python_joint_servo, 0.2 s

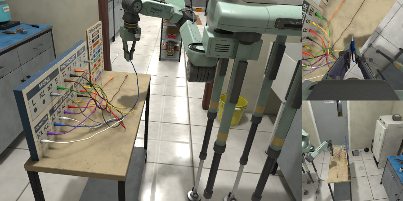R joints 82 113 -59 122 118 -104 105, 566 -96 1020, 8 -12 -99, -84 -55 0, 10. Torso joints 596. Base. Camera 363 1019 1410, 6 -87 -49, -99 -10 4
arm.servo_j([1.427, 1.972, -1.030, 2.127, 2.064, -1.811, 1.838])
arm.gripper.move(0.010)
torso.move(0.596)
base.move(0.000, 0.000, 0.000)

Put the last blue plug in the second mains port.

arm.servo_j([1.262, 2.000, -1.047, 2.106, 2.077, -1.787, 1.845])
arm.gripper.move(0.000)
torso.move(0.595)
